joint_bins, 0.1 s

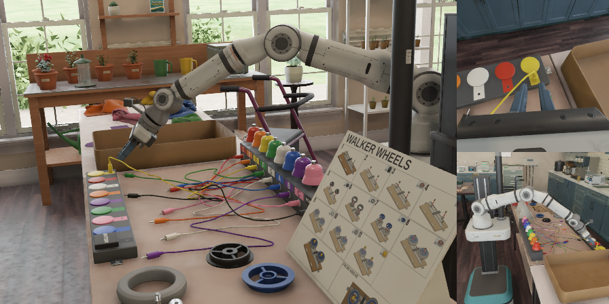R joints -67 65 56 19 17 -32, 381 804 879, 17 66 -73, 98 -16 9, 21. Torso joints 492. Base. Camera -1252 827 1302, 95 -20 -26, -22 -97 -4

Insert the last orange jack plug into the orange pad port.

123 118 142 105 128 121 78 128 128 128 128
